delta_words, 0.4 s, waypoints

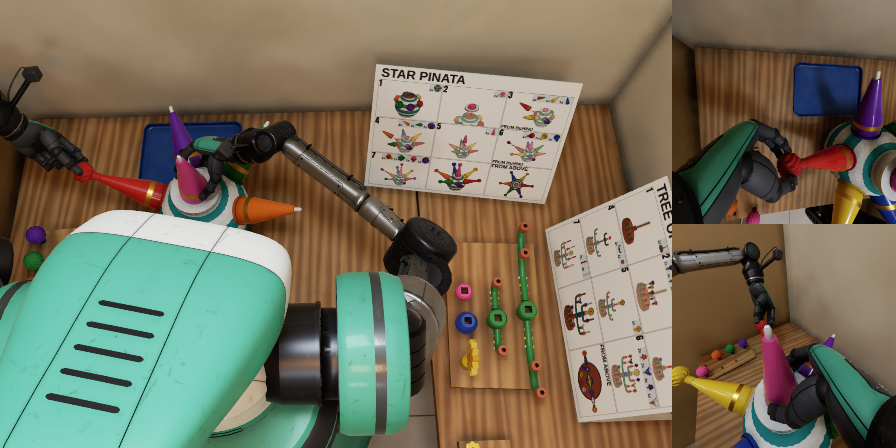R -286 1092 541, -48 75 -46, -70 0 71, 48, tips 15 16 125, 24 79 125, 7 80 125, -10 43 56, -22 42 51. L -527 1115 588, 66 51 -55, 19 -82 -54, 29, tips 14 -23 124, 24 -66 125, 6 -67 124, -10 -43 56, -22 -42 51. Base. Camera 1312, 0 92 38, 100 0 0

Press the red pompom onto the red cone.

R ccw 1 tipright 1 open 1t500499500i501501500m500501500r500500500l501499501 L left 2 tipaway 0 open 1t500501500i500499500m500499500r500500500l501500500 B500500500
